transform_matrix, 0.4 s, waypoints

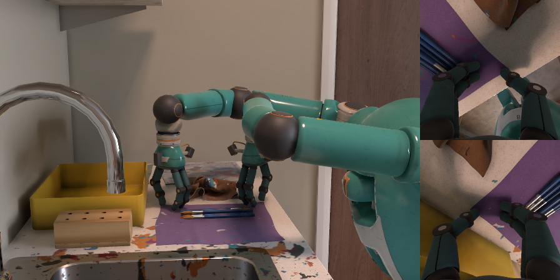R 603 -104 18, 0 0 -100, -69 73 0, 35, tips 0 -27 145, 12 25 146, -12 25 146. L 384 -97 22, 0 0 -100, -71 -71 0, 36, tips 0 27 146, 12 -26 146, -12 -25 146. Base. Camera 637 1159 412, -11 -98 -18, -99 11 -1
right matrix: -0.728 -0.686 -0.004 0.603 -0.686 0.728 0.001 -0.104 0.002 0.003 -1.000 0.018; gripper: 0.035; thumb: 0.000 -0.027 0.145; index: 0.012 0.025 0.146; middle: -0.012 0.025 0.146
left matrix: 0.706 -0.709 0.004 0.384 -0.709 -0.706 -0.004 -0.097 0.006 0.000 -1.000 0.022; gripper: 0.036; thumb: 0.000 0.027 0.146; index: 0.012 -0.026 0.146; middle: -0.012 -0.025 0.146
base: 0.000 0.000 0.000

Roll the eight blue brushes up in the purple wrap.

right matrix: -0.729 -0.685 -0.002 0.603 -0.685 0.729 0.001 -0.104 0.001 0.002 -1.000 0.013; gripper: 0.036; thumb: 0.000 -0.028 0.145; index: 0.012 0.026 0.146; middle: -0.012 0.026 0.146
left matrix: 0.705 -0.709 0.004 0.384 -0.709 -0.705 -0.004 -0.097 0.006 0.000 -1.000 0.017; thumb: 0.000 0.026 0.145; middle: -0.012 -0.026 0.147
